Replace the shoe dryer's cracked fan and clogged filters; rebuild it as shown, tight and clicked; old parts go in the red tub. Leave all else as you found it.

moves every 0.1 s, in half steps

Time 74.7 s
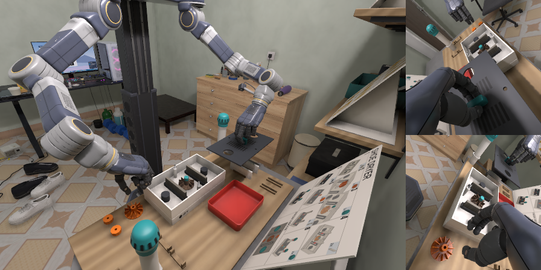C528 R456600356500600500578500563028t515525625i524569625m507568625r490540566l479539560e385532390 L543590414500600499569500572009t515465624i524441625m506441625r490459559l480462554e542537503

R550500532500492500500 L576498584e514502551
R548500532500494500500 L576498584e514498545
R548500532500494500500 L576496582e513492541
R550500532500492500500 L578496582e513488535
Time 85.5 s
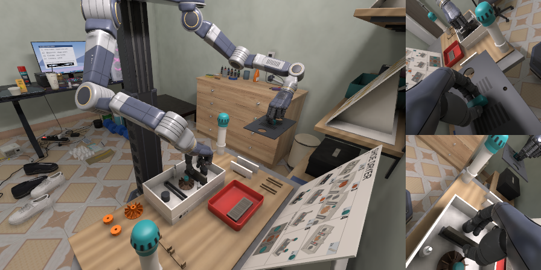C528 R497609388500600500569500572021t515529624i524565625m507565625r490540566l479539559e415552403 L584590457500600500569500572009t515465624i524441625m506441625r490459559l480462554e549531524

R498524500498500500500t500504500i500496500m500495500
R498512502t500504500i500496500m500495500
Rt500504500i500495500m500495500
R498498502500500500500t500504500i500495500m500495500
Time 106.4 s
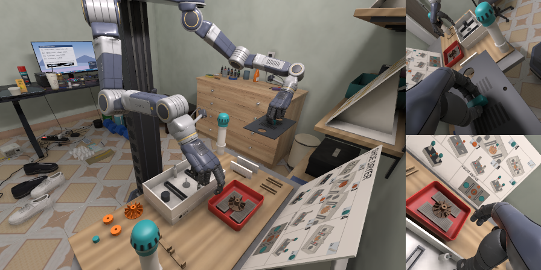C528 R502598360500600500579500439075t515502624i524591625m506591626r490541563l479539559e421560421 L584590457500600500569500572009t515465624i524441625m506441625r490459559l480462554e549531524

R388500493500484500500r500500502
R388500493500484500500r500500502
R388498493502486500500r500500502
R388498493502486502500
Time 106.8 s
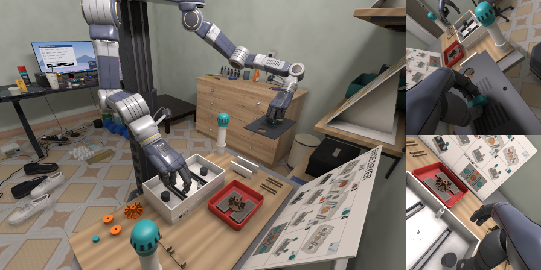C528 R478598359500600500585500448075t515502624i524591625m506591626r490541565l479539560e413564432 L584590457500600500569500572009t515465624i524441625m506441625r490459559l480462554e549531524

R388500493500486502500
R388502491500486500500
R392510492502486500500
R412540495502488500500
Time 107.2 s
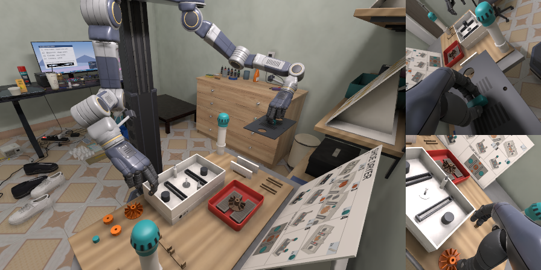C528 R455600357500600500590500457075t515502624i524591625m506591626r490541566l479539560e411564438 L584590457500600500569500572009t515465624i524441625m506441625r490459559l480462554e549531524

R438572497500492502500
R466582497
R488572501
R496542502500500500500
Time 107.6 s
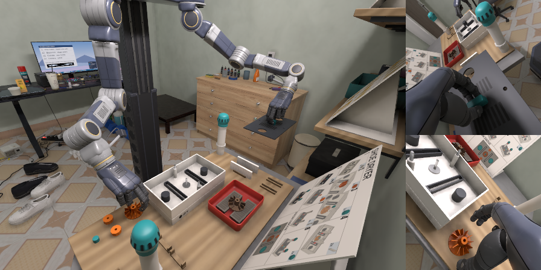C528 R449615357500600500591500459075t515502624i524591625m506591626r490541566l479539560e411564440 L584590456500600500569500572009t515465624i524441625m506441625r490459559l480462554e549531524

hold
hold
hold
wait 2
R500500500
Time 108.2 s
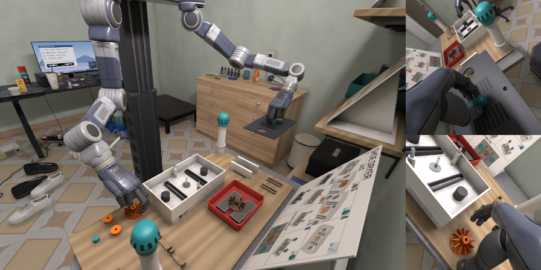C528 R449617357500600500591500459075t515502624i524591625m506591626r490541566l479539560e411564440 L584590457500600500569500572009t515465624i524441625m506441625r490459559l480462554e549531524

R502500500
hold
hold
hold
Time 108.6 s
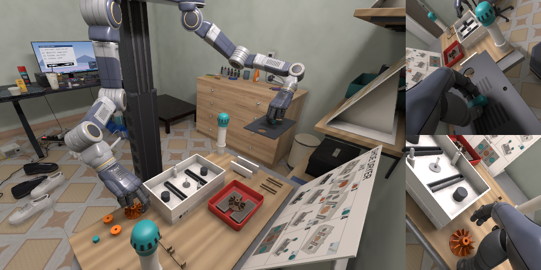C528 R449617357500600500591500459075t515502624i524591625m506591626r490541566l479539560e411564440 L584590457500600500569500572009t515465624i524441625m506441625r490459559l480462554e549531524

R496514502t500505500i500495500m500495500
R496528502
R498530502t500505500i500495500m500495500
R498524500t500504500i500495500m500495500
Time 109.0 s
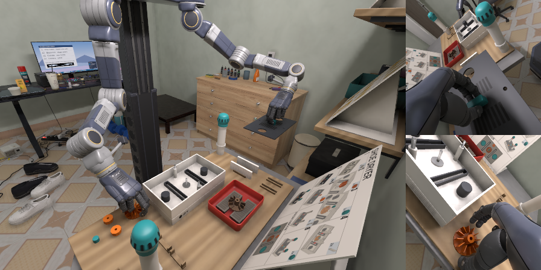C528 R449622357500600500591500459064t515507624i524585625m506586626r490541566l479539560e411564439 L584590457500600500569500572009t515465624i524441625m506441625r490459559l480462554e549531524

R498514502t500504500i500495500m500495500
Rt500504500i500495500m500495500
Rt500504500i500495500m500495500
Rt500504500i500495500m500494500
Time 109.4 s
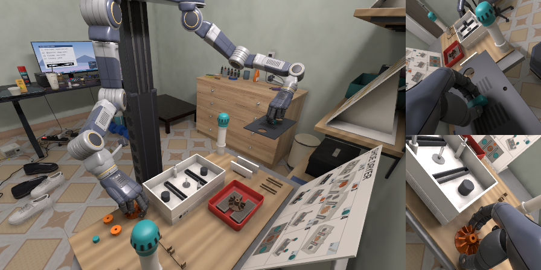C528 R449623357500600500591500459053t515511624i524579625m506579626r490541566l479539560e411564439 L584590457500600500569500572009t515465624i524441625m506441625r490459559l480462554e549531524

Rt500504500i500495500m500494500
Rt499500500i499500500m500499500
Rt500506500i499498500m500498499l500500499
Rt501512499i499496499m500496498r500500497l500500497
Rt501516498i500493499m500493498
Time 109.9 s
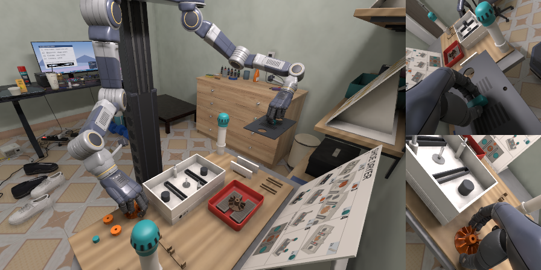C528 R449623357500600500591500459050t515512625i523577625m506577625r490541565l479539559e411564439 L584590457500600500569500572009t515465624i524441625m506441625r490459559l480462554e549531524

Rr500500497l501500497
R498492500t501515498i499492499m500491498r500500497l501501498
R498462500l501501498
R500426502i499492499r500500497l500500498
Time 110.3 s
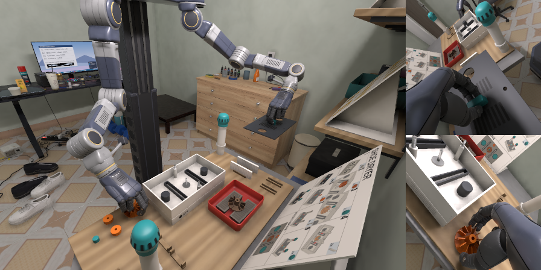C528 R449620357500600500591500459049t515513624i524577625m506577625r490541561l479540555e411564440 L584590456500600500569500572009t515465624i524441625m506441625r490459559l480462554e549531524

R511408509500498500500
R529410518500496500500t500515498m500492498r500501497l500500498
R557436535500492500500
R580466548500490500500
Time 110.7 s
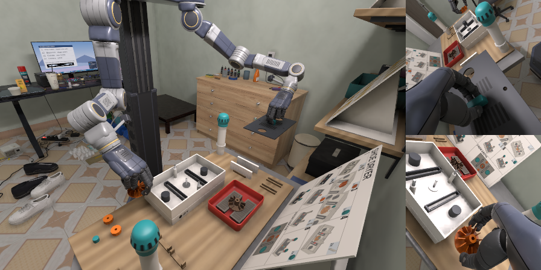C528 R456602361500600499593500462049t515513624i524577625m506577625r490541558l479540553e412565441 L584590457500600500569500572009t515465624i524441625m506441625r490459559l480462554e549531524

R592486553502488500500r500501498l500501498
R594494556502488500500
R592496555500488498500
R588500553500488498500
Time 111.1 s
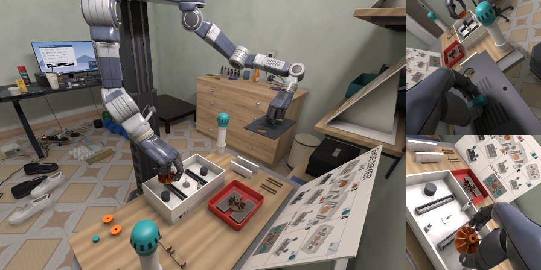C528 R477600373499600500596501471049t515513624i524577625m506577625r490542556l478541551e412565441 L584590457500600500569500572009t515465624i524441625m506441625r490459559l480462554e549531524

R573512544500490498500
R554522532500494498500
R527518518500496498500
R506506506
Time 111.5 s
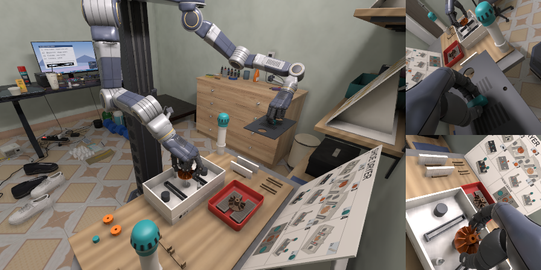C528 R489603380500600501597500476049t515513624i524577625m506577625r490542556l478541551e412565440 L584590457500600500569500572009t515465624i524441625m506441625r490459559l480462554e549531524

hold
hold
hold
R498498500
R498504500
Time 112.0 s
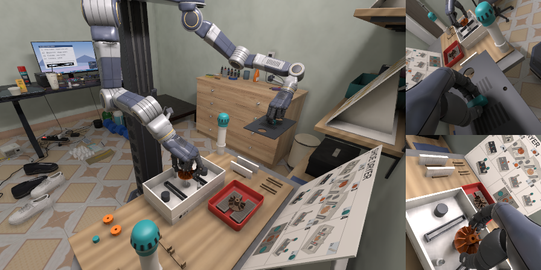C528 R489604380500600500597500476049t515513624i524577625m506577625r490542556l478541551e412565440 L584590457500600500569500572009t515465624i524441625m506441625r490459559l480462554e549531524

R498514500
R498520500498500502500
R498518500
R498522500500500500500
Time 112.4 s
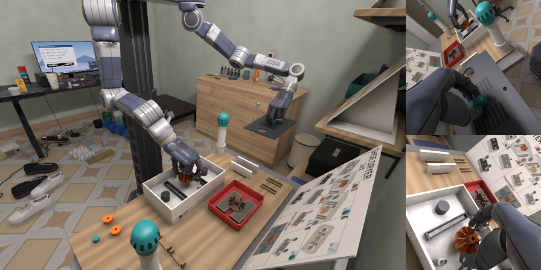C528 R489607379499600500597501476049t515513624i524577625m506577625r490542556l478541551e412565440 L584590457500600500569500572009t515465624i524441625m506441625r490459559l480462554e549531524

R498528500
R498530502
R498526502
R496518502
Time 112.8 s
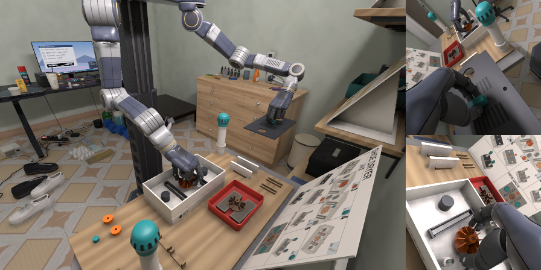C528 R489614380499600500597501476049t515513624i524577625m506577625r490542556l478541551e412565441 L584590457500600500569500572009t515465624i524441625m506441625r490459559l480462554e549531524

hold
R498500500
hold
hold
